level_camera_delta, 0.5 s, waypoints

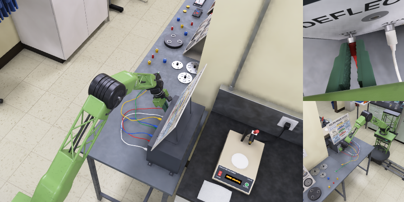R 180 1465 1059, 44 87 -21, -43 0 -90, 11. Base. Camera 1509, 4 79 61, 100 -5 0

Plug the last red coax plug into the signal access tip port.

R504501498500500499489 B500500499
